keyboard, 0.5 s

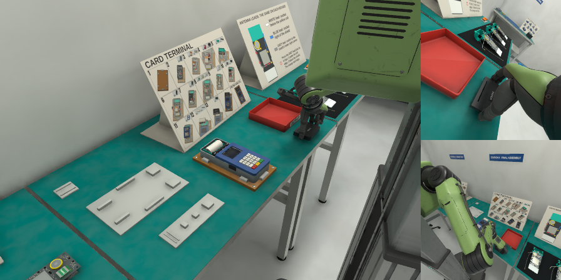R 330 604 934, 0 100 0, 62 0 78, 80, tips 15 1 125, 23 96 127, 6 95 125, -10 42 56. Base. Camera 1443, 0 57 82, 100 0 0

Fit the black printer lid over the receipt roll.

> r52 x15
